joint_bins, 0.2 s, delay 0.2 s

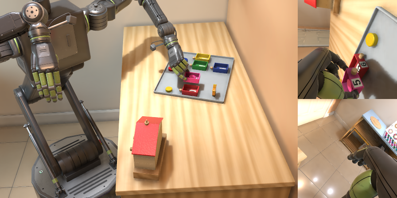R joints 124 38 -88 103 -96 102 -99, 472 -160 360, -1 0 -100, 94 -34 0, 96, tips 15 -12 123, 21 106 124, 4 106 125, -13 107 122, -28 104 102. L joints 79 115 -103 124 80 -16 -55, 348 477 68, 50 41 -76, -63 78 1, 29, tips 15 -17 124, 14 -77 125, 7 -45 65, -10 -42 58, -22 -41 53. Torso joints 327. Base. Camera 1395 -447 1000, -66 45 -61, 59 81 -4

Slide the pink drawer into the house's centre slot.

129 128 128 127 129 129 127 255 128 128 128 128 128 128 128 128 128 128 128 128 128 128 128 145 122 117 137 95 113 163 37 129 127 128 128 128 128 128 128 128 127 127 128 128 127 128 126 128 128 128
